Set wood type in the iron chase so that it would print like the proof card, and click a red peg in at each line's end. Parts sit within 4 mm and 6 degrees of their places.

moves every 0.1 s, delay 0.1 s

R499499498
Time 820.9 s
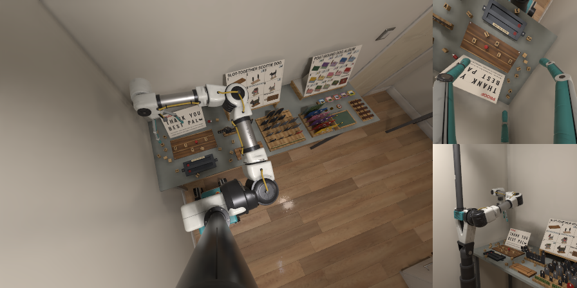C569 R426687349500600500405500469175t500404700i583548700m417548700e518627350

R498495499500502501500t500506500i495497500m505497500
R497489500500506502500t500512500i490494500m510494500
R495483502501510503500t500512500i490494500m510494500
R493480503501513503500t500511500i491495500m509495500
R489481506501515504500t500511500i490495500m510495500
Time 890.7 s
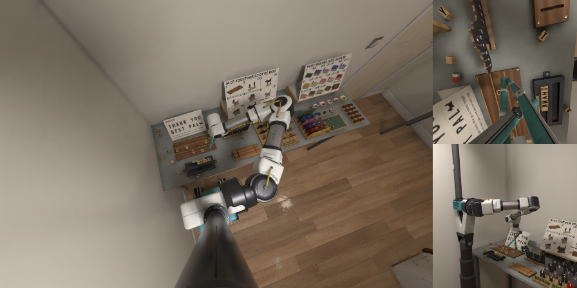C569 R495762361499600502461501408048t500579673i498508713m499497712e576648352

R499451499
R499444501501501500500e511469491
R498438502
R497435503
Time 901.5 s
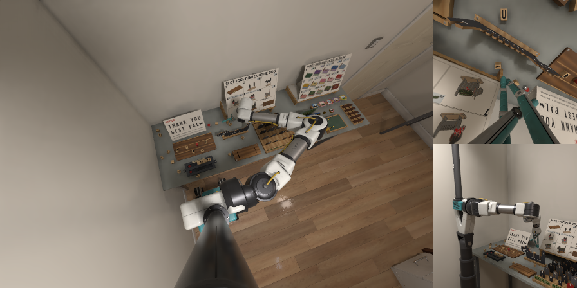C569 R529754397479595522404484476049t500579673i497508713m500496712e611654329

R509541509500533518500
R499546519499524514500
R494542521500515509500e488515513
R494527515500508505500e489510512
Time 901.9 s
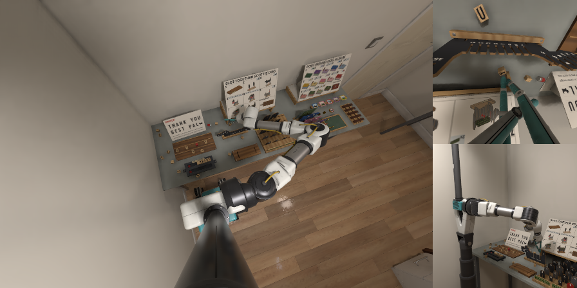C569 R531766401470590530407466510049t500579673i497508713m500496712e616661322

Re494503507
R499503502
hold
hold
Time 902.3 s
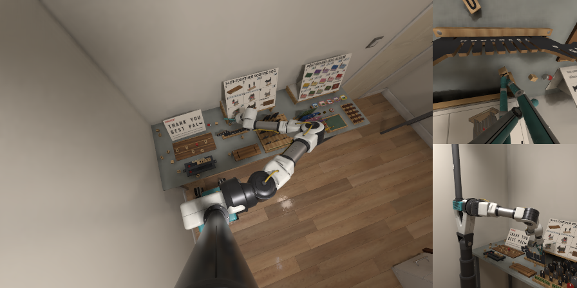C569 R531771404469590532408463515049t500579673i497508713m500496712e613662326

hold
R498503503
R497507506
R497510506
R498509504
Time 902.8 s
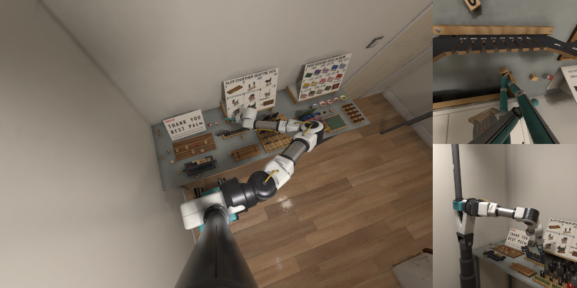C569 R530772405469590532408463515049t500579673i497508713m500496712e612662327

R499507501
R499505499m499504501
hold
Rm499505501
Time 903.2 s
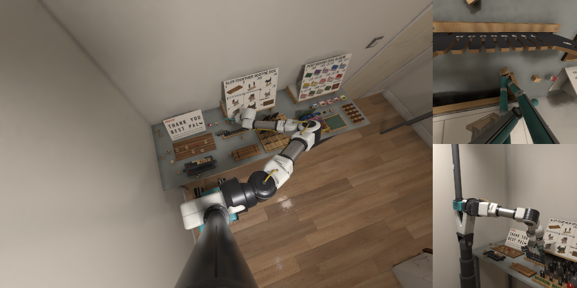C569 R530775406469590532408463515049t500579673i497508713m501496712e611664328

Rm500503501
hold
Rm500502500
Rm499503500
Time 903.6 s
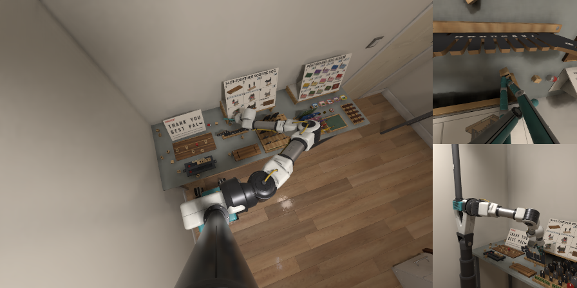C569 R530775406469589532408463515049t500579673i497509713m500497713e611664328

hold
Rm500503500
R499500499
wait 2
R499499498m500504501
R495500493
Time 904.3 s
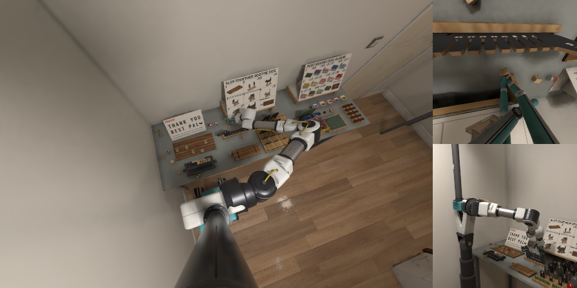C569 R530775406469589532408463515049t500579673i497509713m501496712e610664328

R490500487m500505501
R485500481m500504500
R483500478
R482501477m501504500
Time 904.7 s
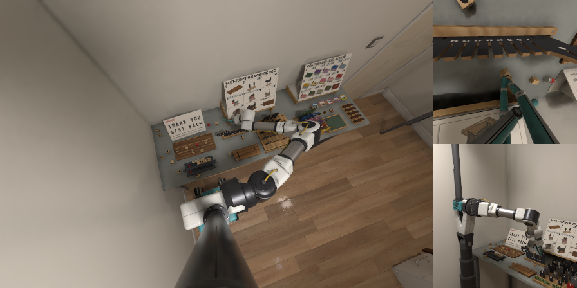C569 R528775403469590532408463515048t500579673i496509713m499497712e611665328

R484501479
R488501484
Rm502504500
Rm503504500
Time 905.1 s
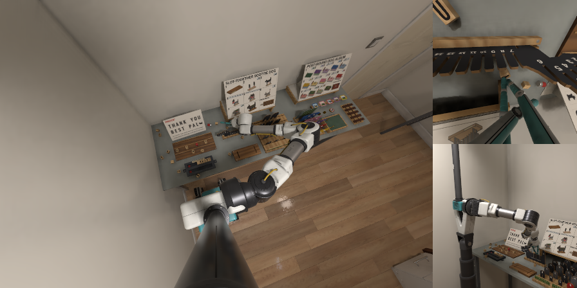C569 R523776397469589532408463515049t500579673i496510713m498498712e611666327

Rm504504500
hold
hold
R499499498m504503500
R500495498500499501500
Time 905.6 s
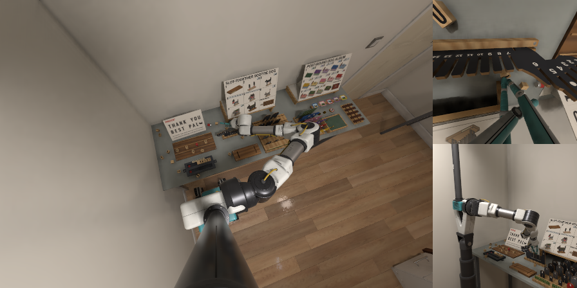C569 R523776397469589532408463515048t500579673i497510713m499499713e611667327

R502487496m505503500
R505478493m501503500
R508471490i498496499m502500499
R509470489m504498498
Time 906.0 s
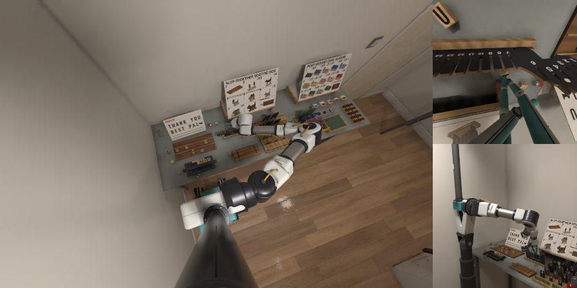C569 R523773396468589532409462514048t500579673i498510713m501498713e613665325

R506477492m499502500
Rm498503501
hold
hold
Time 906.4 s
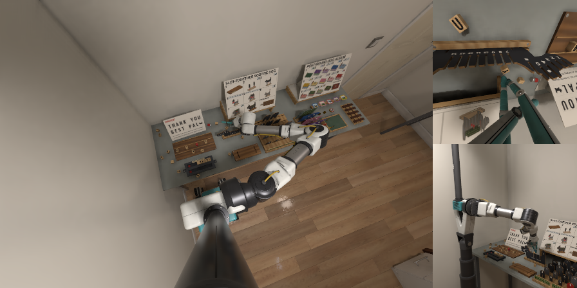C569 R526765393468589532409462514049t500579673i497508712m501496712e617662322

hold
R492492502498500498500
R482487508496500496500
R463486519491500491500e459491545
